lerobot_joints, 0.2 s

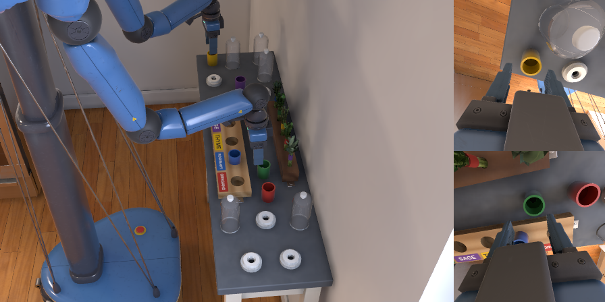R joints -15 12 86 -1 -95 15, 511 -105 938, 6 0 -100, 0 -100 0, 58. L joints 39 12 86 0 -97 -31, 414 486 931, 0 0 -100, 14 -99 0, 58. Torso joints 834. Base. Camera 309 -1296 2147, 7 71 -71, 100 -9 0
{"right_j1.pos": -14.8, "right_j2.pos": 12.2, "right_j3.pos": 86.2, "right_j4.pos": -0.8, "right_j5.pos": -95.3, "right_j6.pos": 14.7, "right_grip.pos": 62, "left_j1.pos": 39.1, "left_j2.pos": 11.6, "left_j3.pos": 85.8, "left_j4.pos": 0.2, "left_j5.pos": -97.3, "left_j6.pos": -31.2, "left_grip.pos": 62, "t1.pos": 834.5, "forward.pos": 0.0, "left.pos": 0.0, "turn_left.pos": 0.0}

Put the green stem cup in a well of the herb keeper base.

{"right_j1.pos": -13.0, "right_j2.pos": 14.3, "right_j3.pos": 82.2, "right_j4.pos": -0.9, "right_j5.pos": -92.7, "right_j6.pos": 12.9, "right_grip.pos": 62, "left_j1.pos": 39.1, "left_j2.pos": 11.6, "left_j3.pos": 85.8, "left_j4.pos": 0.2, "left_j5.pos": -97.3, "left_j6.pos": -31.3, "left_grip.pos": 62, "t1.pos": 834.5, "forward.pos": 0.1, "left.pos": 0.1, "turn_left.pos": 0.0}
